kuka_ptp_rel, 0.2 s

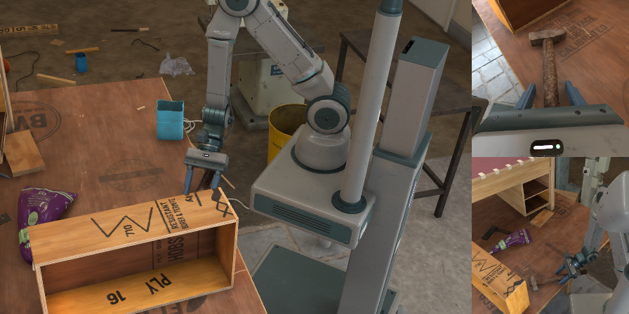R joints -17 36 4 143 97 43 1, 300 257 17, -16 69 -71, 97 22 -1, 59. Torso joints 451. Camera -342 1425 1137, 34 -73 -59, -89 -46 6

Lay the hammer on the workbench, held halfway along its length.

PTP_REL {A1 0.01, A2 0.06, A3 -0.01, A4 -0.01, A5 0.00, A6 0.02, A7 -0.05}
GRIP(19.5)
